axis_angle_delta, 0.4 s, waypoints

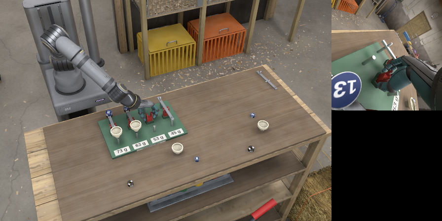R 426 276 55, 14 8 -99, -7 99 7, 27, tips 12 19 104, 21 59 106, 5 60 105. Base. Camera 1419 -42 1160, -65 26 -72, 38 93 -1

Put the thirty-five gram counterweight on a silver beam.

position: 0.7 -0.5 4.6; rotation: -0.14 0.32 -0.94 2.1; gripper: 3.5; thumb: 0.1 -0.3 0.0; index: -0.1 0.3 0.0; middle: 0.0 0.3 0.0
base: 0.0 0.0 0.0
